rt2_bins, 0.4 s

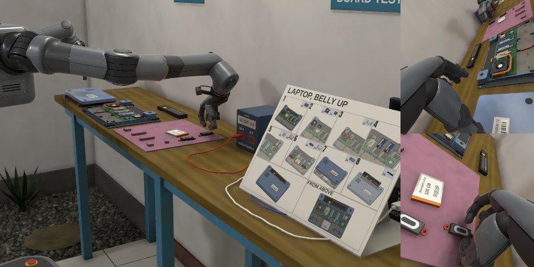R 607 -420 27, -1 0 -100, 38 92 -1, 14, tips 17 25 108, 26 68 109, 6 44 75, -13 40 67. L 590 319 124, 11 -24 -97, -38 89 -26, 96, tips 17 13 122, 29 -106 123, 6 -107 125, -18 -107 121. Base. Camera -519 -1682 490, 63 73 -27, 76 -65 0

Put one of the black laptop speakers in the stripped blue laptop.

0 130 132 124 128 127 128 217 128 128 128 128 128 128 128 128 128 128 128 128 128 128 128 128 128 128 0 128 128 128 128 128 128 128 128 128 128 128 128 128 128 128
